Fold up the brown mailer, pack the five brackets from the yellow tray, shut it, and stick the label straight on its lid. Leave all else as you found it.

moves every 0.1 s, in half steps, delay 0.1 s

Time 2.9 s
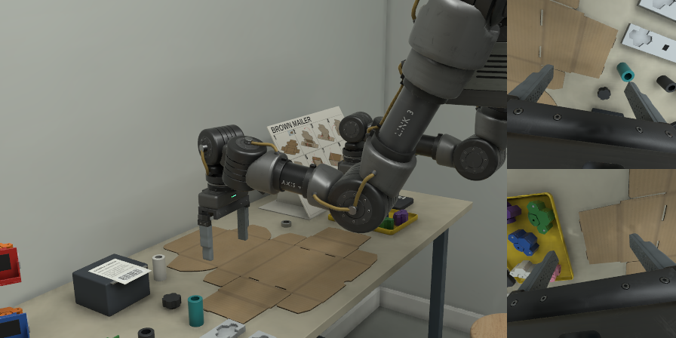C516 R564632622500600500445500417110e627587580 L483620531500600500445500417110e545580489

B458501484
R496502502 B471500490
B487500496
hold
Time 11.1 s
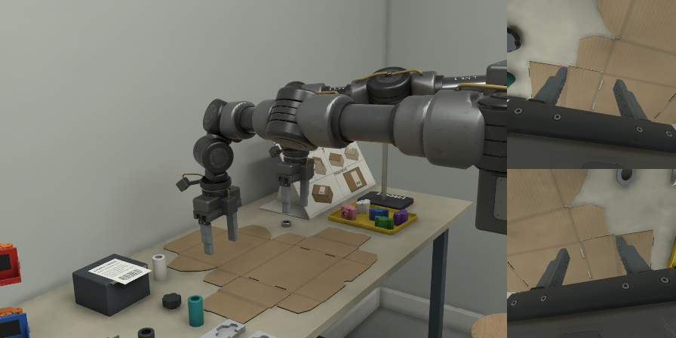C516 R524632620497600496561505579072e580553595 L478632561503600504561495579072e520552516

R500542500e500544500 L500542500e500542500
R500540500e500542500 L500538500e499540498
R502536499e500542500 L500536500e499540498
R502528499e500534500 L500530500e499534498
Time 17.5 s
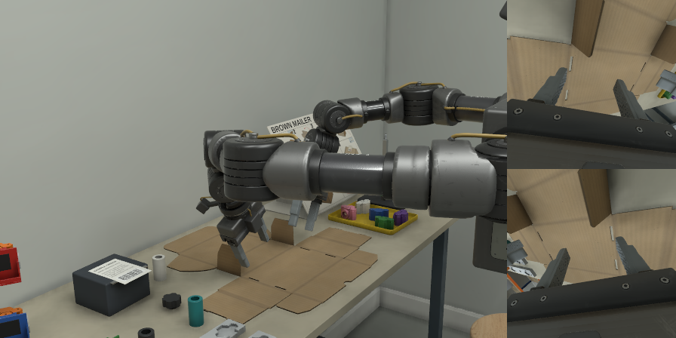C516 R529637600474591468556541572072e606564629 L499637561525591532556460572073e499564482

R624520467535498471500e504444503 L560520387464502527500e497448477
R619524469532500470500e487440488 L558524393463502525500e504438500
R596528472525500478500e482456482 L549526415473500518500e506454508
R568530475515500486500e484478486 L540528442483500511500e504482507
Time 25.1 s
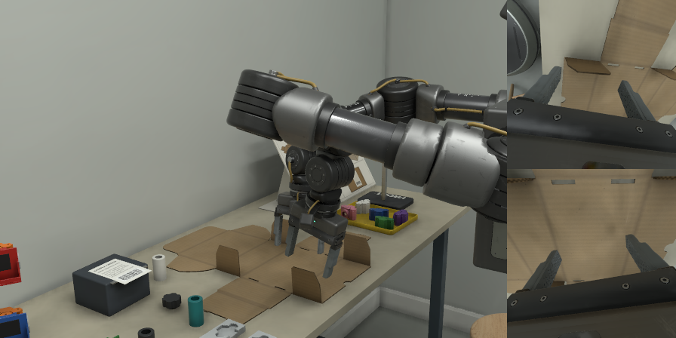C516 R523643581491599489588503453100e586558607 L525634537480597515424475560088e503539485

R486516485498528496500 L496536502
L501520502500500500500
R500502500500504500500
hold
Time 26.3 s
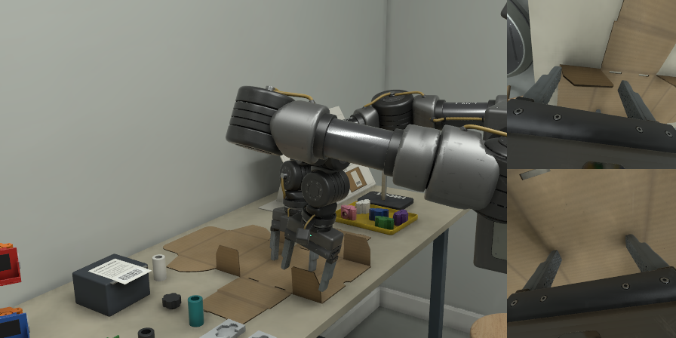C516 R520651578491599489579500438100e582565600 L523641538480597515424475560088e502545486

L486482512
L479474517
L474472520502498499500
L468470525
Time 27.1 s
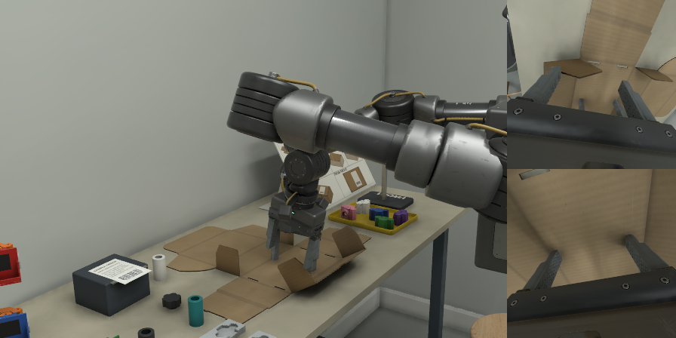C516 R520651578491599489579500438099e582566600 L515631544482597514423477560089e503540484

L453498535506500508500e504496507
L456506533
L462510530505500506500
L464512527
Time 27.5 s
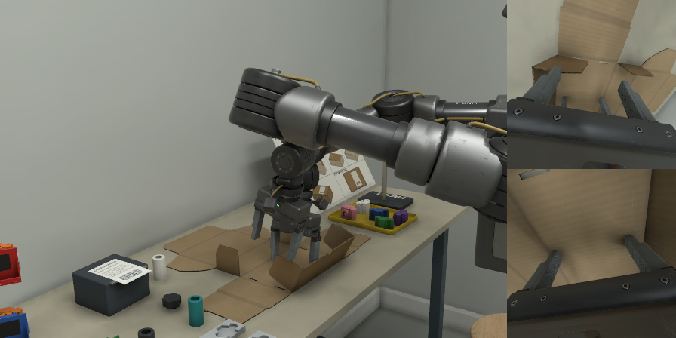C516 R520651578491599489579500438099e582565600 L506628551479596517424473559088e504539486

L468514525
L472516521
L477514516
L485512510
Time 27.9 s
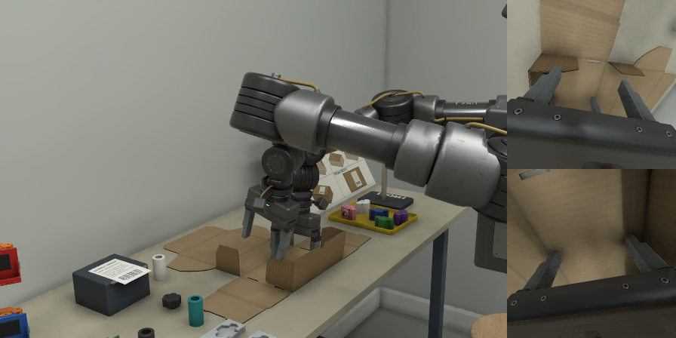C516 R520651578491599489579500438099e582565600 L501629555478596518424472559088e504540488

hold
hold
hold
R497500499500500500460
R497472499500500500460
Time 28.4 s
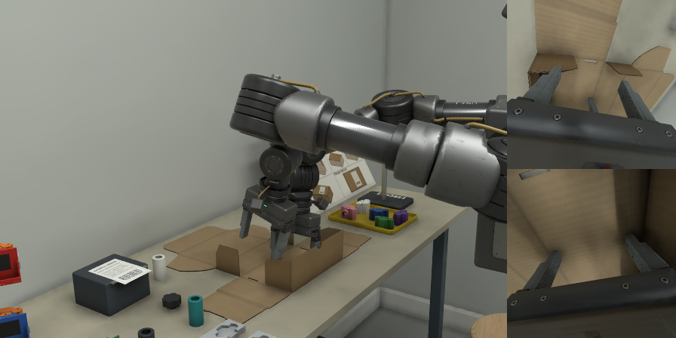C516 R520651578491599489579500438099e582565600 L500630555478596518424471559088e504541488

R497436499500500500460
R503410496501500502460e509432513
R513406489501500502471e513418513
R522414482e518416513
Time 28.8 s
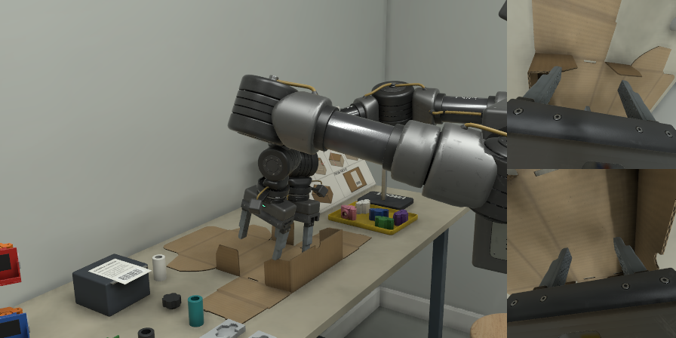C516 R520641578491599489578500438060e583558601 L500630556478596518424471559088e504541488

R540440469499500498500e521440519
R555468454e522470527
R558500455e518498527
R550526461e510516520
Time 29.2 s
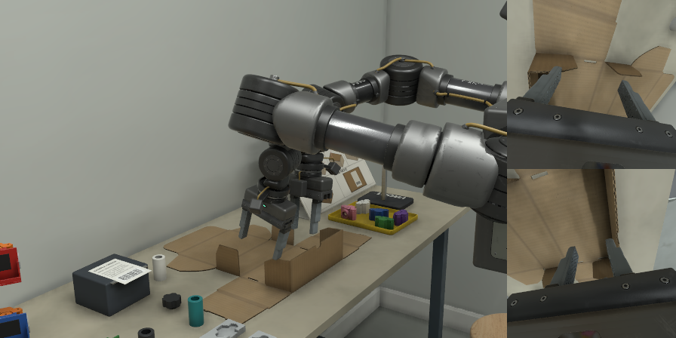C516 R528627571491599490578501438044e587545606 L500630556478596518424471559088e504541488

R529558477
R509580491499500498486
R500592500
R498584501
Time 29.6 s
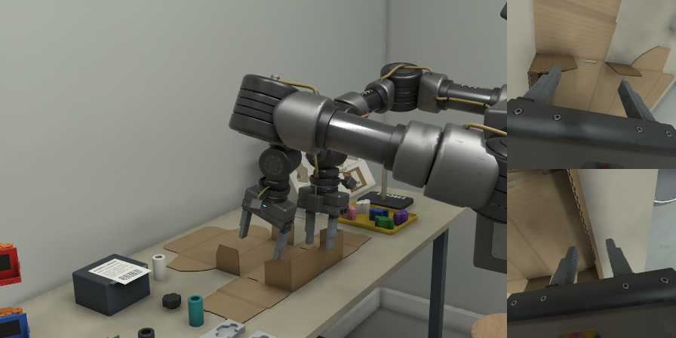C516 R534637566491599490578500438043e587552608 L500630556478596518424471559088e504541488

R498554501
hold
hold
R500500500500500500470
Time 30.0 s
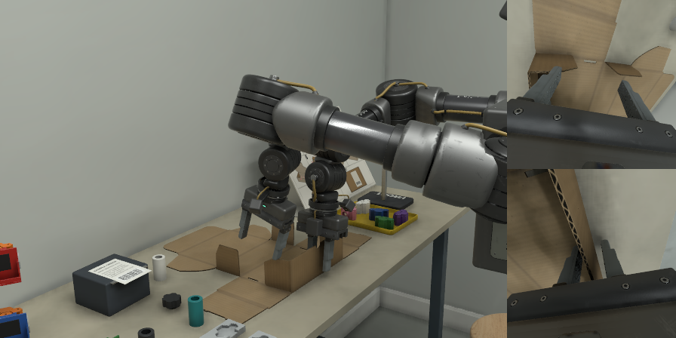C516 R534649566492599489578500438030e586560608 L500630556478596518424471559088e504541488

hold
hold
hold
L500504500
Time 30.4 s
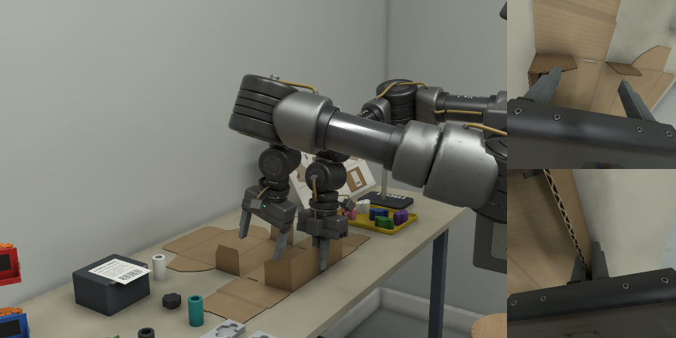C516 R534649566492599489579500438003e586560608 L500630556478596518424471559088e504541488

R498504501 L498492501
R498506501 L494482505
R500508500 L474484520497500499500
R500508500 L454496537495500494500
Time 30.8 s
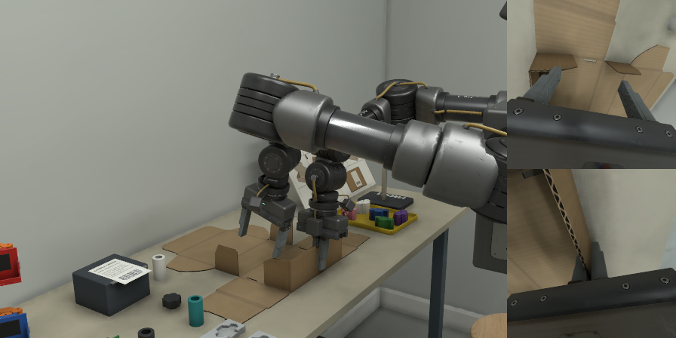C516 R534649566492599490579500438003e586560608 L499628556477596518425471559088e504540488

L435512553493500490500
L425524560493500490500e534528572
L436540550495502494500
L454552537496502497500
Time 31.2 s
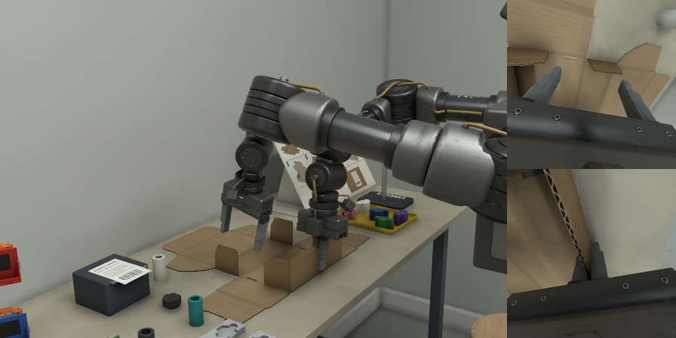C516 R534649566491599490579500438003e586560608 L487630565483598513423479560088e509544498

L474564520
L488562508
L495550503
L496534502500500500500
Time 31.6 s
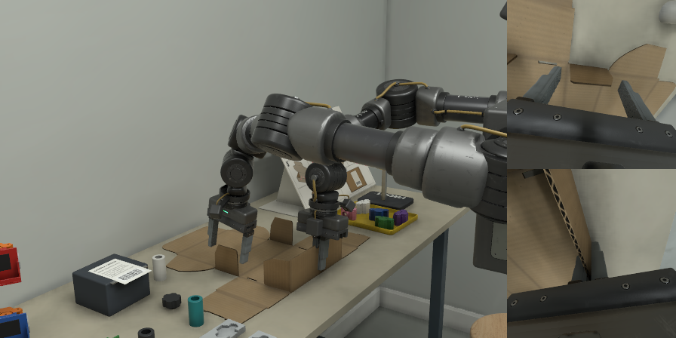C516 R534649566491599490579500438003e586560608 L481639570485598512423481561088e513554508

L496518502
hold
L500502500
hold
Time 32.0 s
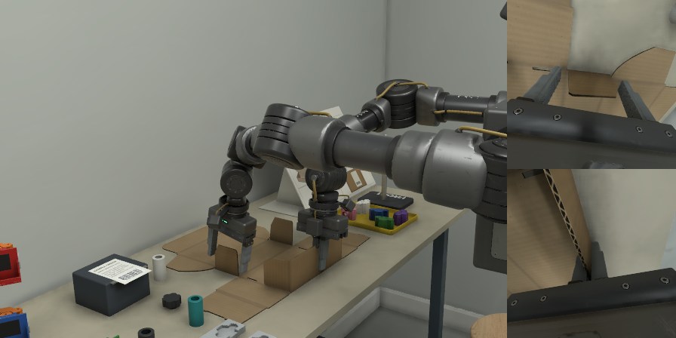C516 R534649566491599490579500438003e586560608 L480646571485598512423481561088e513557509

hold
L501502497
L504502496
L507502492
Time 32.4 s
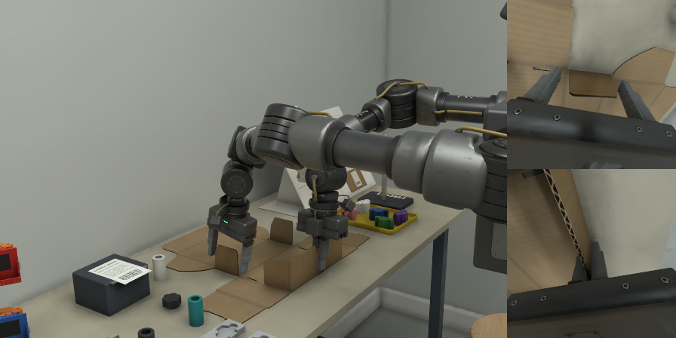C516 R534649566491599490579500438003e586560608 L481646570485598512423481561088e513557508

L508498494500498500500
L509490491499498498500
L514482488498500496500
L520474486496500496500
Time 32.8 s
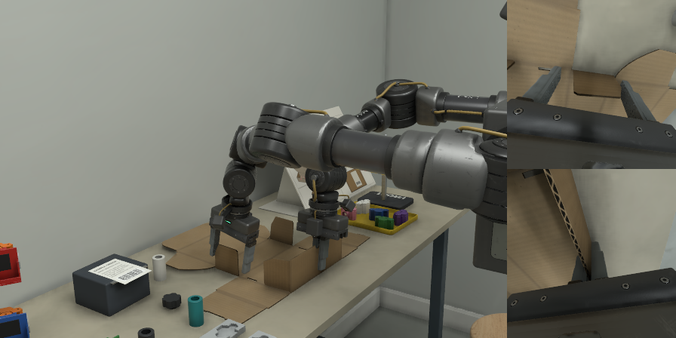C516 R534649566492599489579500438003e586560608 L482645569485598512423481560089e512555506

L524468481495500494500
L530468476493500490500
L535468471489500487500
L540476469487500484500
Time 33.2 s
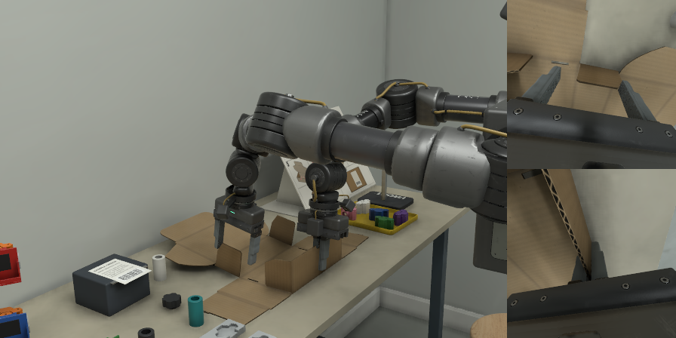C516 R534649566492599489580500439003e586560608 L485639566487599510422484561090e510550503

L542480468487502484500e501474493
L543488465487502484500
L543496465487500484500
L538506468489500487500
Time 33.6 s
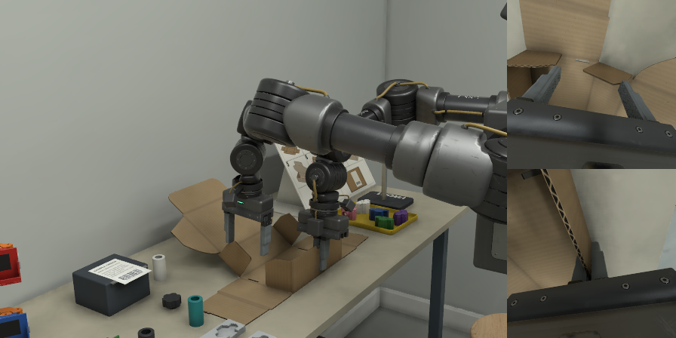C516 R535649566492599489580500440003e586560608 L494632560496600503422495562090e510544501

L535514471493500490500
L533518472494500492500e493500490
L529520474e496492491
L521522480e498496496
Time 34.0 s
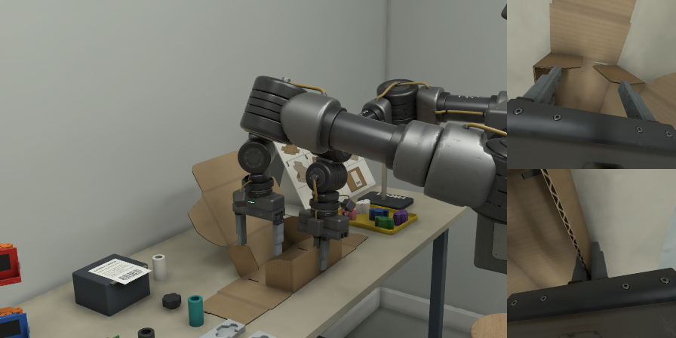C516 R535649566492599489580500440003e586560608 L501631555500600500421500562089e508543497

L513522487
R497508504500504500500 L505524493495500494500
L502524495
L500524496
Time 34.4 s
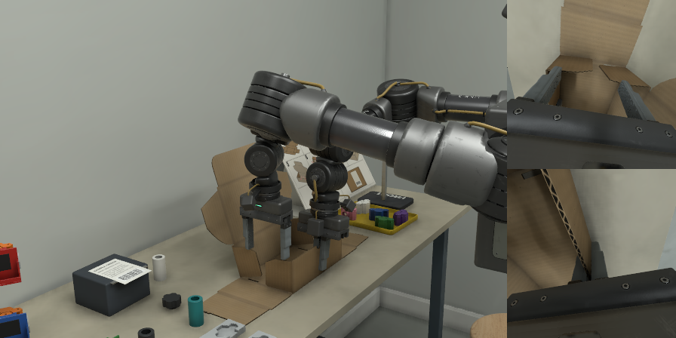C516 R535649566492599489580500440003e586560608 L504632552500600500422500562088e507541495

hold
hold
R496508504499504498533
hold
hold
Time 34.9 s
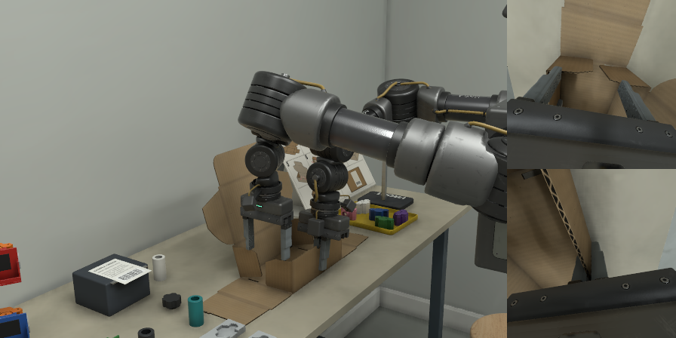C516 R535649566491599490580501440003e586560608 L504632552500600500422500562088e507541495

hold
R496504502
hold
R498492501
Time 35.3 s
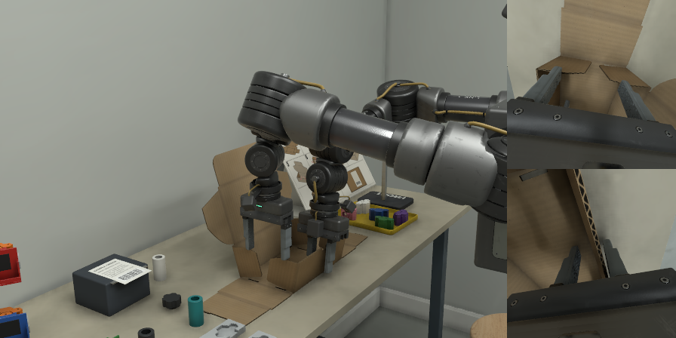C516 R535649566491599490579500438036e586561608 L504632552500600500422500562088e507541495

R496472502
R497446504500498500500
R499426503498496501500e510442506
R499418507502488499500
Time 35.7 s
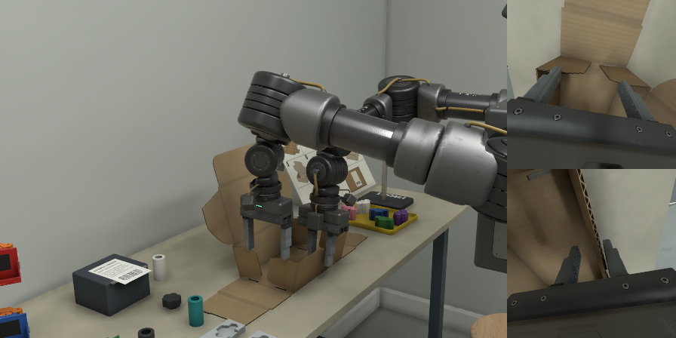C516 R535643566491599490579501438036e587557608 L504632552500600500422500562088e507541495

R501424515506476499500
R500444527513458500500 L499524498
R502470539521438501500
R501490547524426504500
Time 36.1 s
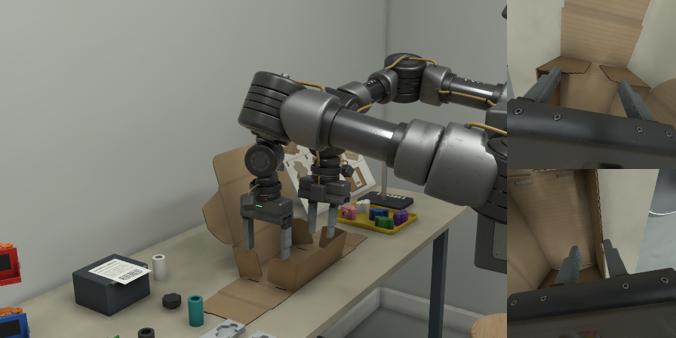C516 R536628569492599493588504453036e589543608 L504632552500600500422500562088e507541495

R501496551526424503500
R503500550526424503500
R503504550527422504500e513468503
R504508552527422504500
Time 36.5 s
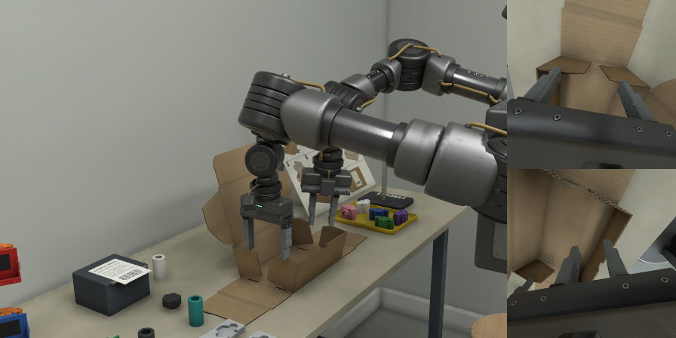C516 R537625578490599507599510507036e590536607 L504632552500600500421500562088e507541495

R505514554526422503500
R506522553526424503500
R504528552527422504500
R496542547521438503500
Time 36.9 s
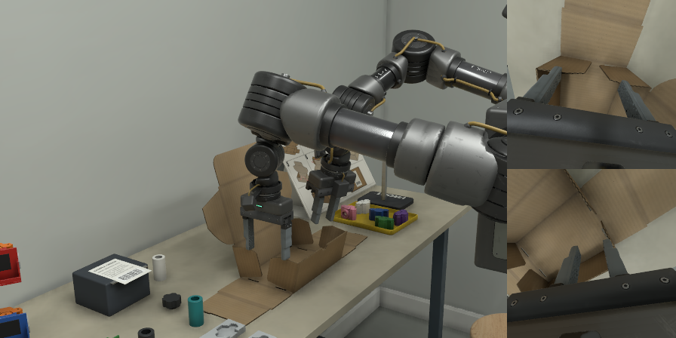C516 R538627588481597516583507555036e594532611 L504632552500600500421500562088e507541495

R485568537512468501500e495538512
R477582525
R473578518
R479564515
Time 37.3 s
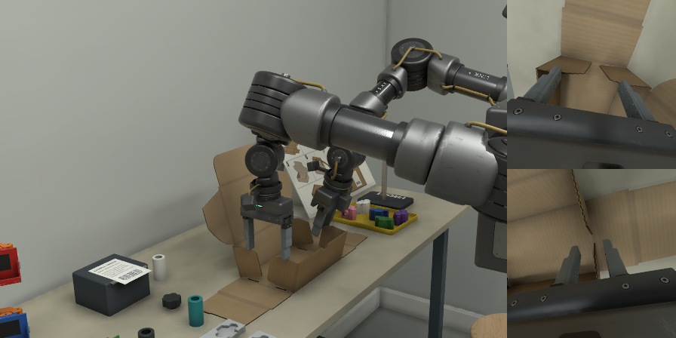C516 R537640596473594520559500581036e594539614 L504632552500600500421500562088e507541495

R484546513
R490528507500500500464e497528504
Re500518504
hold
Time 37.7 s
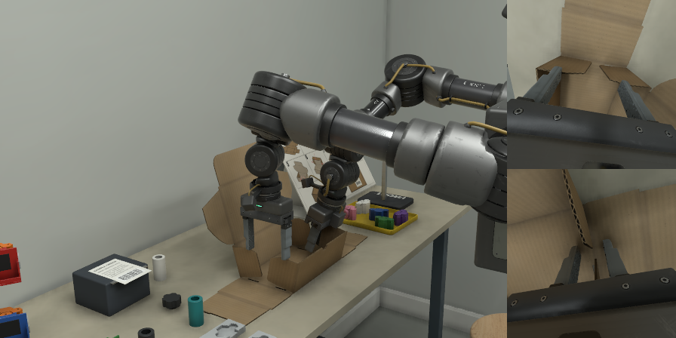C516 R534649599473594520559500581036e592548614 L504632552500600500421500562088e507541495

hold
R496504502
hold
hold
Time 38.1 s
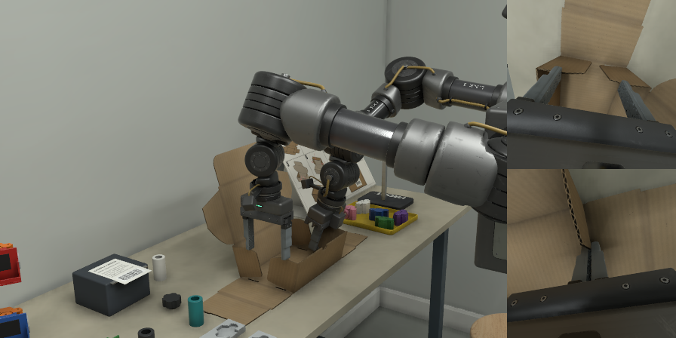C516 R534649598473594520559500581003e592549614 L504632552500600500421500562088e507541495

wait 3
R493506504
R493508504
R493508504
hold
hold
R493508504500500500534
hold
hold
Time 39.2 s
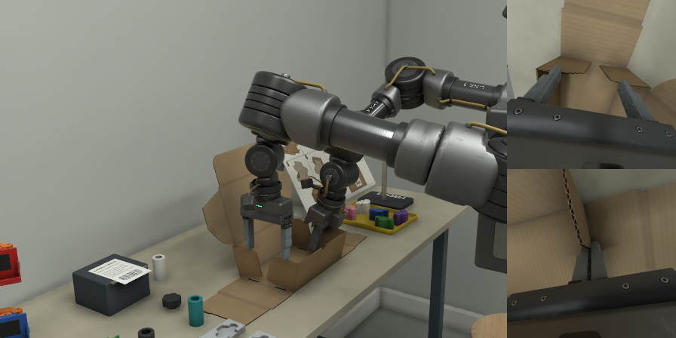C516 R534649599473594520559500581002e592549614 L504632552500600500421500562088e507541495

hold
hold
hold
L499524498495500494480
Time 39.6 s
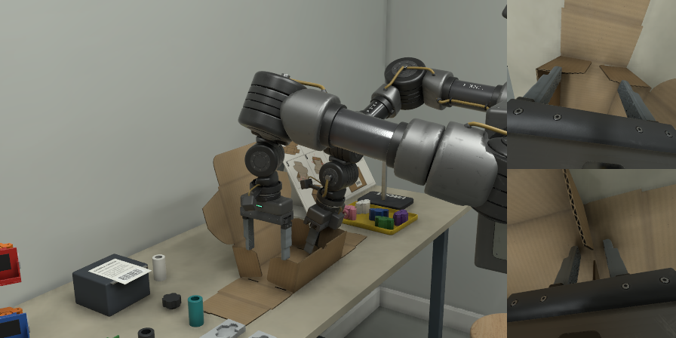C516 R533650599473594520559500581036e592549614 L504632552500600500421500562088e507541495

hold
L498522496
L498518496
L498516496497500495485
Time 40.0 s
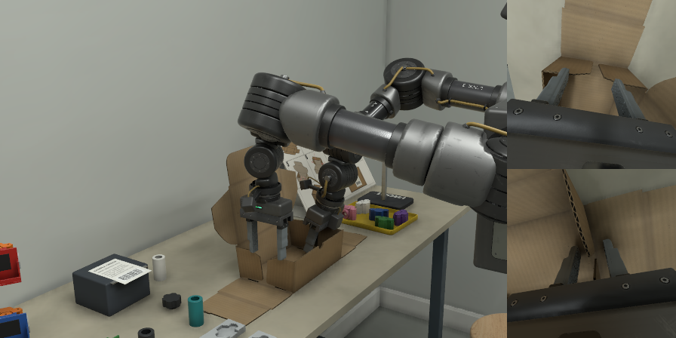C516 R533650599473594520559500581036e592549614 L504633552501600499422501562067e507542495

hold
hold
L499512498
hold
hold
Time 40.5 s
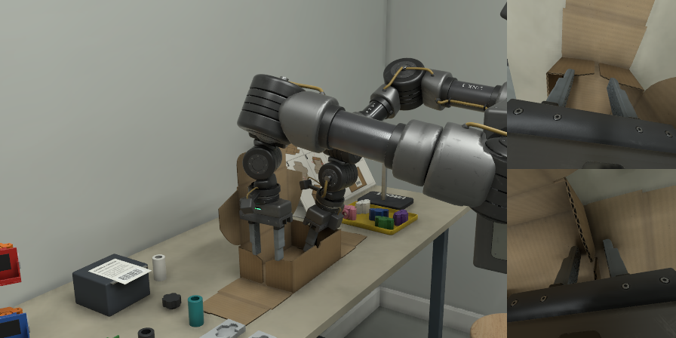C516 R533650599473594520559500581036e592549614 L505634552503600499422503562052e507542495

hold
R500502500
R502500499
hold
hold
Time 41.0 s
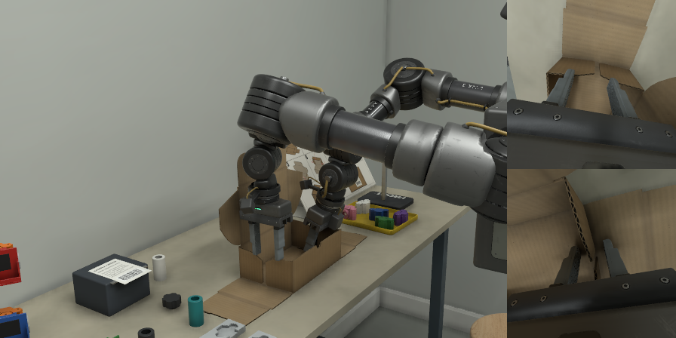C516 R533650599473594520559500581036e592549614 L505634552503600498422503562052e507542496

hold
R496502502
R496502502500500500464
hold
hold
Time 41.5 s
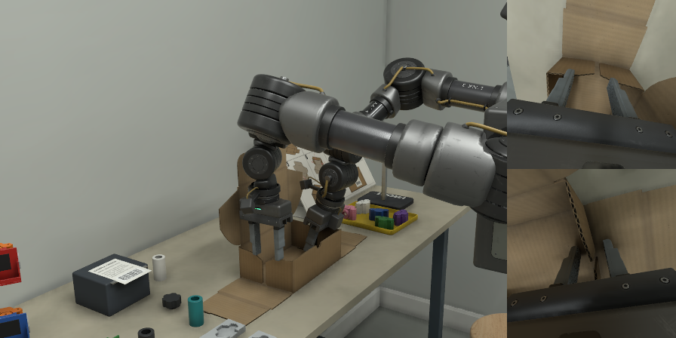C516 R533650599472594520559500581033e592549614 L505634552503600498422503562052e507542496

hold
hold
hold
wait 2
L497492495
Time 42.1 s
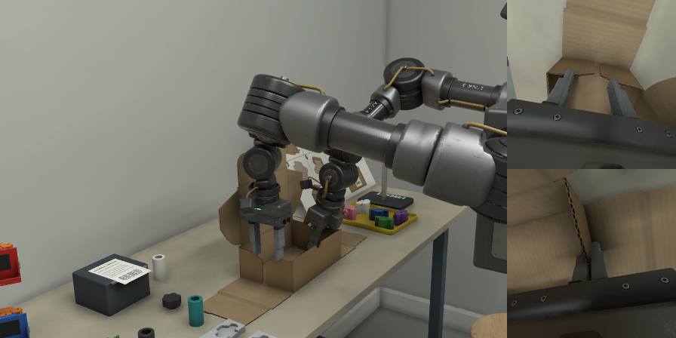C516 R533650599472594520559500581003e592549614 L505634552503600498422503562052e507542496

L496474488500502500460
L489464479502518504460
L483464466502536508460
R500502500496500502500 L471470456503554510460
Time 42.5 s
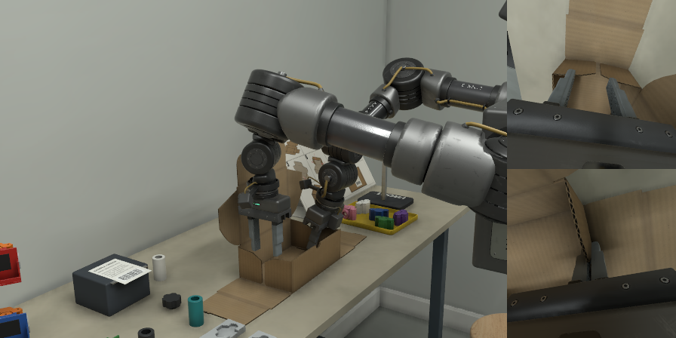C516 R533650599472594520559500581003e592549614 L504630549502600498425502566043e507539493

R500500500493500504500 L464476451504564512472
R500500500489500505500 L461480448506570513500e486464431
R500500500490500507500 L462480447506570513500
R501502502490500507500 L461484445504570513500
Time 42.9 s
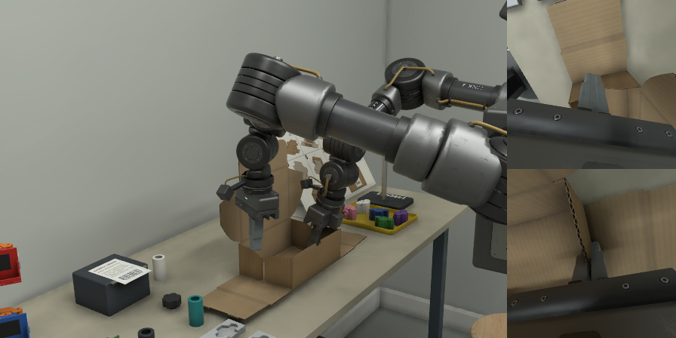C516 R533650599470594516559504581003e594549617 L497624540494600503460495591000e504532481

R500500500492500506500 L461494444503568514500
R500500500491500504500 L456508439498568514500
R500500500490500507500 L453516434496570515500e483514426
R500502500490500507500 L453522434495570516500e481526422
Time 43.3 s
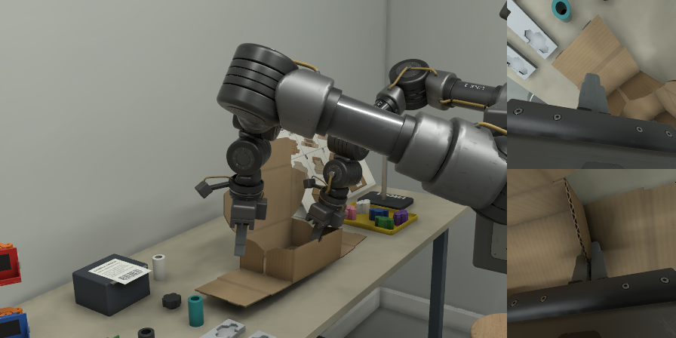C516 R533650599466594511558512580003e598550621 L488623527487599509509492599000e501528465

R501502502490500507500 L454526436495568516500e482538420
L467538452496552513500e485542438
L480550470497532508500e486548462
L492556488500516504500e487552482
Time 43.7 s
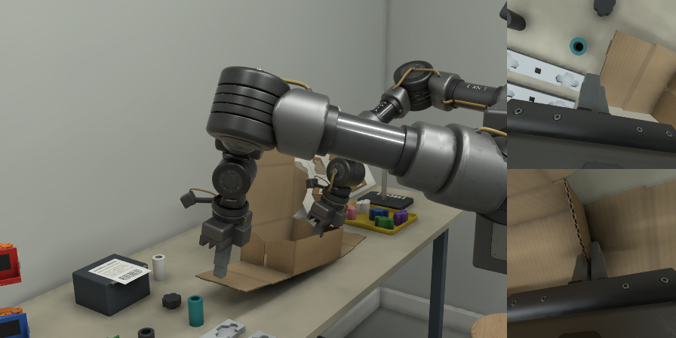C516 R533650599462592506558519580003e602552625 L480628515481597513553498585000e498535450

R500500500 L497552499e489548496
L501532502
hold
L500498500500500500500
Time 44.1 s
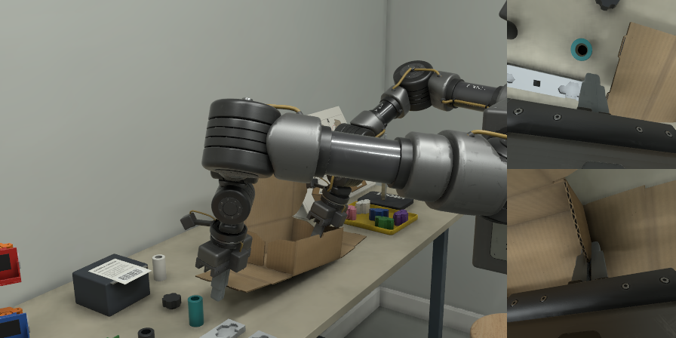C516 R533650599462592506558518580003e602552625 L479638513481597515559499581000e496544448

hold
L500500500
hold
hold
R502500499
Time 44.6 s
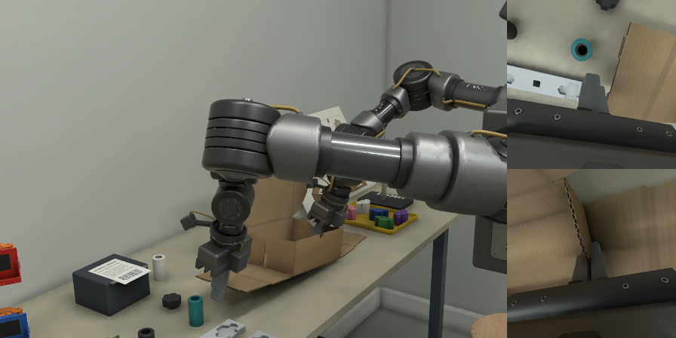C516 R533650599462592506558518580003e602552625 L479638513481597515559499581000e496544448

hold
R502500499
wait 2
L505496520
L512494537
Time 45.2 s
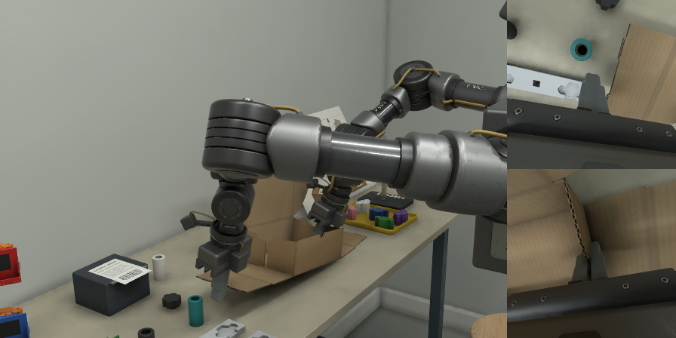C516 R533650599462592506558518580003e602552625 L479638513481597515559499581000e496544448

R500500500503500496500 L515488539
R500500500508500494500 L517484529
R499500494511500490500 L517474525500500500500
R496500491513500489500 L520468526
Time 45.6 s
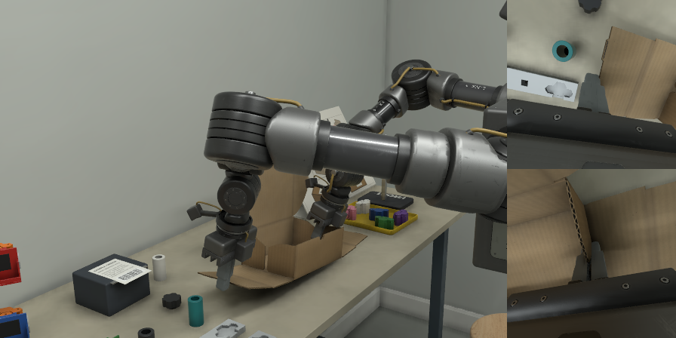C516 R534650600466593511558512580003e600551623 L481635520480597514558500581000e496543455

R496500493513500489500 L522460529
R497500495511500490500 L527454536
R498500496506500495500 L534446546
L542442557e520458553
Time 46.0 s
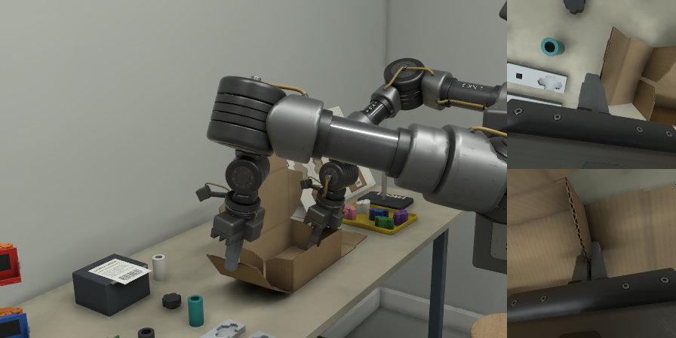C516 R533650599473594519559500581003e593549616 L486627527480597514558500581000e497538459

L548450565e523458560
L550462569500500500540
L548474565500500500540
L545484558500502500540
